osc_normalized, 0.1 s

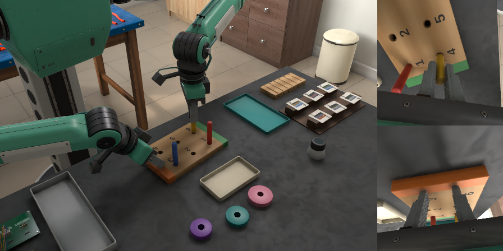R 567 -48 835, 3 58 -82, -100 5 0, 36. L 551 113 881, 0 0 -100, -83 56 0, 13. Camera 1118 -447 1464, -57 55 -61, 71 71 -3

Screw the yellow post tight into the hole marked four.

[0.000, 0.000, 0.000, 0.000, 0.000, 0.000, 0.35, 0.000, 0.000, 0.000, -0.002, -0.001, -0.329, 1.00]
